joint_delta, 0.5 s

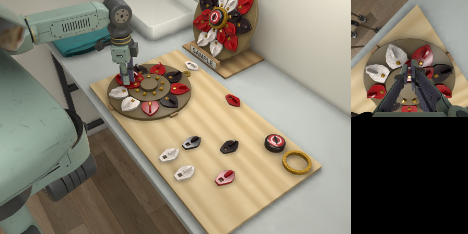R joints -92 107 87 107 73 87 -145, 608 284 65, 0 0 -100, 77 64 0, 6. Torso joints 590. Base. Camera 95 -487 787, 49 51 -71, 71 -70 -2

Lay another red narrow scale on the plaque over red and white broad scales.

R498500500501500500500515 B500500500
